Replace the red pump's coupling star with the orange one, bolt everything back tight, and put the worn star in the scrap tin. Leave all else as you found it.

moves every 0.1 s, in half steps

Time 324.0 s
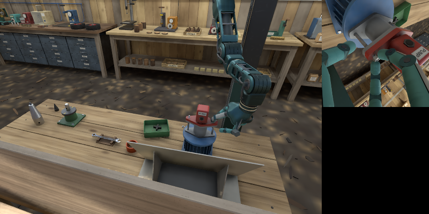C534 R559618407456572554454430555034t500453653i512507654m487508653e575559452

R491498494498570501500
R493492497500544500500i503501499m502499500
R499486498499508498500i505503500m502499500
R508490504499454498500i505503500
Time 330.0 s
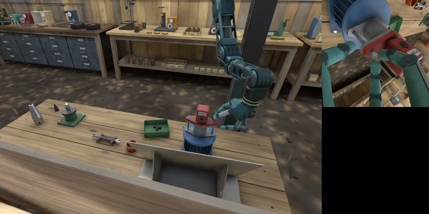C534 R559616407439572532436431534034t500454653i512507653m486508653e577564458

R505500518500386500500
R501500519500386500500m502499499
R495504518501386502500
R494506516501392502500
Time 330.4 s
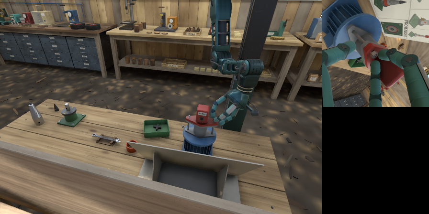C534 R559616410435572475433431475034t500454653i512507653m487507653e577577481

R497510509501432502500
R500512500501480502500
R503510491500528500500
R506506487502562499500i498499499
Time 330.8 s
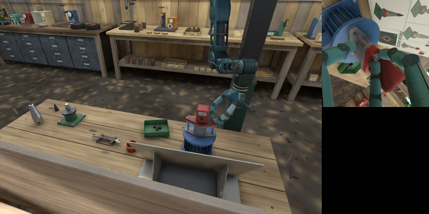C534 R559618410436572472434430472035t500454653i514508653m487507653e576579486

R504504488502576499500i496498498
R501500487500576500500i494497498
R501500487500576500500i494496498m504498499
R501500490500576500500m505497498
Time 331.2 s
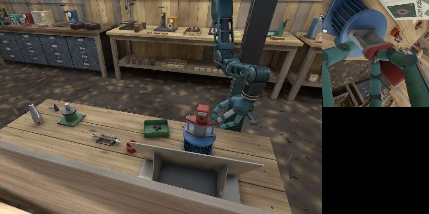C534 R560618408431572506429430506034t500453653i511507652m485508654e578573471

R497500492500578500500m508496497
R494500492499576498500i496498498m510495495
R494500492499576498500m510494495
R493500490499576498500
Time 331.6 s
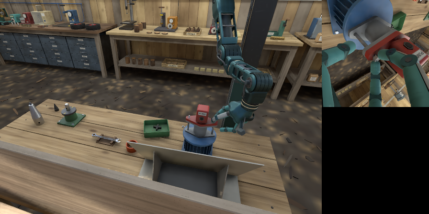C534 R559618407448572547447430548034t500453653i512507653m487507653e576562456

R492500491499576498500
R490498492498570501500
R494492494498544501500
R499484498
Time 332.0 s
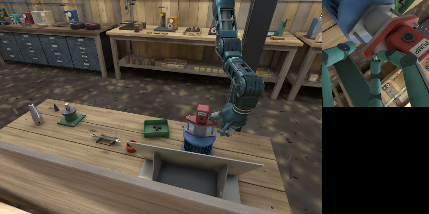C534 R558617406471572563470430565031t500453653i511506652m489507652e571553446

R500488500i502501501m499501500
Rm493504503
Rm492505503
Rm497502501
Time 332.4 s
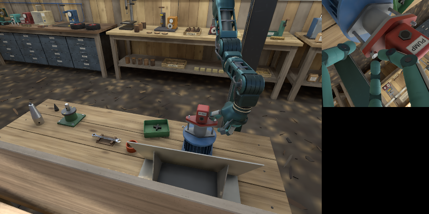C534 R558616406471572563471431566034t500454653i512507653m486508653e571554447

R501500502500492500500m501500500
R506500506500452500500
R512500511500410500500
R516500516500390500500
